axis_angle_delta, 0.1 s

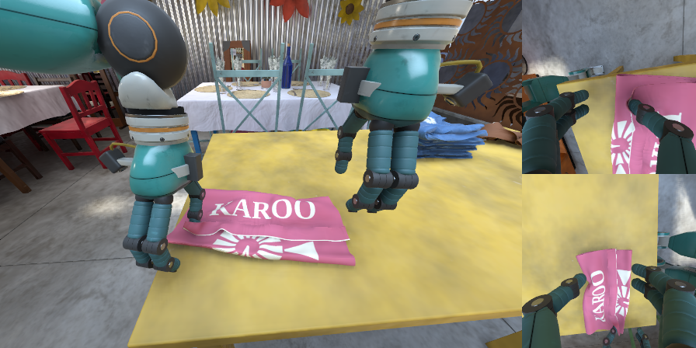R 386 -124 915, 0 2 -100, -100 4 0, 64, tips 0 -41 146, 12 40 146, -12 40 146. L 352 118 833, -21 4 -98, 96 -17 -22, 56, tips 0 37 145, 12 -36 146, -12 -36 146. Base. Head 0 35. Camera 196 0 1059, 82 0 -57, 0 -100 0

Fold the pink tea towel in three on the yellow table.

right position: 0.0 0.0 0.0; gripper: 6.4; thumb: 0.0 0.0 0.0; index: 0.0 0.1 0.0; middle: 0.0 0.1 0.0
left position: 0.3 0.0 0.0; rotation: 0.07 -0.87 0.48 0.1; gripper: 4.7; thumb: 0.0 -0.5 0.0; index: 0.0 0.5 0.0; middle: 0.0 0.5 0.0
base: 0.0 0.0 0.0
